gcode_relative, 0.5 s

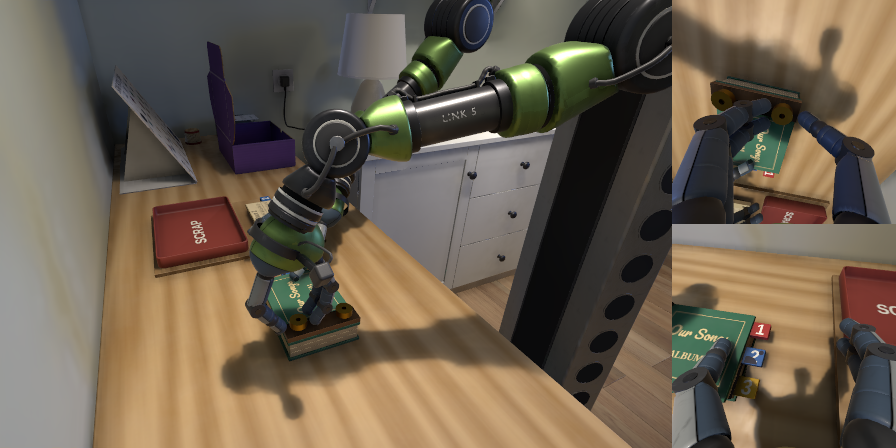R 545 40 52, 76 34 -56, 46 -88 9, 120, tips 0 -69 145, 12 68 147, -12 68 147. L 524 226 63, -6 -3 -100, 93 36 -7, 30, tips 0 24 145, 12 -23 146, -12 -22 146. Base. Camera 543 636 423, -15 -87 -47, -99 16 2

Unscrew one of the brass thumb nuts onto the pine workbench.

T1 G91 G1 X0.0 Y0.1 Z-0.3 A0.0 B0.0 C0.0 S115.8
T1 M100 (thumb) 0.0 0.7 -1.2
T2 G91 G1 X0.4 Y-1.0 Z-1.8 A-0.1 B0.5 C1.7 S21.8
T2 M100 (thumb) 0.0 -6.4 -1.4
T2 M100 (index) 0.0 5.0 -0.9
T2 M100 (middle) 0.0 5.3 -0.9
